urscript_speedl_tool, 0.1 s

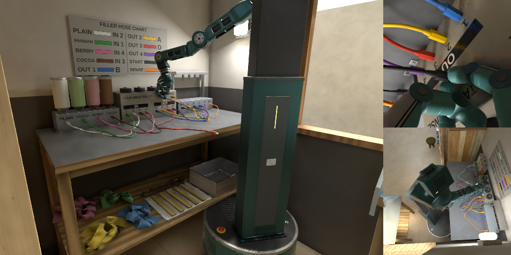R -175 164 1391, -16 92 36, -62 -38 69, 19, tips 0 29 106, 9 5 147, -13 7 150. Base. Camera 298, 0 25 97, 100 -1 0

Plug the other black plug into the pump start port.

speedl(in_tool([-0.006, 0.009, 0.005, 0.05, 0.50, 0.19]), a=5)
rq_move(222)
set_thumb([0.000, 0.000, 0.000])
set_index([0.000, 0.000, 0.000])
set_middle([0.000, 0.000, 0.000])
set_base([0.000, 0.000, 0.00])
